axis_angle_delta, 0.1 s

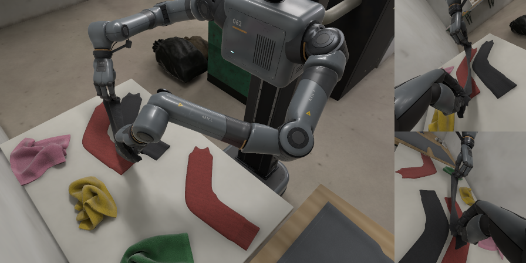R 491 -334 262, 0 1 -100, 71 70 0, 0, tips 15 51 119, 24 54 124, 6 57 125, -13 50 121. L 587 -60 264, 0 0 -100, -17 99 0, 0, tips 16 -45 121, 24 -57 124, 6 -58 124, -13 -51 121. Base. Camera 840 459 953, -47 -48 -74, -71 71 0

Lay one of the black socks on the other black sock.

right position: -0.1 -4.4 0.1; rotation: 0.02 0.02 -1.00 0.5; thumb: 0.7 2.4 -1.5; index: -0.2 -2.0 -1.0; middle: 0.0 -1.4 -0.7; ring: 0.0 0.0 0.0
left position: -0.1 -4.3 0.0; rotation: -0.54 -0.84 -0.01 0.3; thumb: 0.6 -3.0 -1.8; index: -0.2 2.2 -1.1; middle: 0.0 1.2 -0.5; ring: 0.0 0.0 0.0
base: 0.0 0.0 0.0
